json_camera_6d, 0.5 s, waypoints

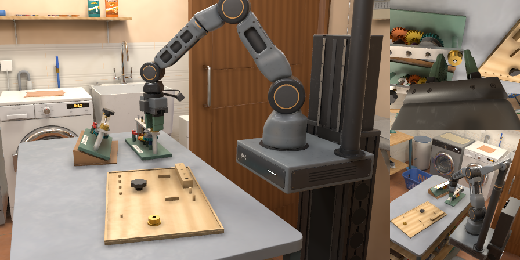R -142 -15 1397, 0 97 24, 61 19 -77, 38. Base. Camera 439, 0 -97 -24
{"arm": {"position": [-0.142, -0.015, 1.397], "rotation": [0.796, -0.149, 0.587, 0.605, 0.192, -0.772], "gripper": 0.038}, "base": [0.000, 0.000, 0.000]}

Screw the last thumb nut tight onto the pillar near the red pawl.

{"arm": {"position": [-0.140, -0.037, 1.363], "rotation": [0.746, -0.164, 0.646, 0.666, 0.180, -0.724], "gripper": 0.038}, "base": [0.000, 0.000, 0.000]}
